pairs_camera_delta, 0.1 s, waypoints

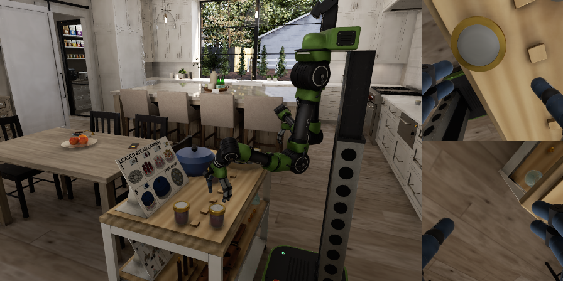R 541 2 1962, -2 96 28, -92 9 -38, 84, tips 0 -51 145, 12 50 147, -12 49 147. L 31 234 1185, 1 96 29, -65 -21 73, 84, tips 0 51 145, 12 -50 146, -12 -50 146. Base. Camera 1516, 0 -96 -29

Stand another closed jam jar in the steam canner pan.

R: position x=+2 y=-1 z=+2 rotation rx=+0.0 ry=-0.2 rz=-0.2 grip=+1 thumb thumb_x=+0 thumb_y=+0 thumb_z=-1 index index_x=+0 index_y=+0 index_z=+0 middle middle_x=+0 middle_y=+0 middle_z=+0 | L: position x=-3 y=+9 z=-28 rotation rx=-0.3 ry=-2.4 rz=-0.6 grip=+1 thumb thumb_x=+0 thumb_y=+0 thumb_z=+0 index index_x=+0 index_y=-1 index_z=+0 middle middle_x=+0 middle_y=+0 middle_z=+0 | base forward=+0 left=+0 turn_left=+0.0
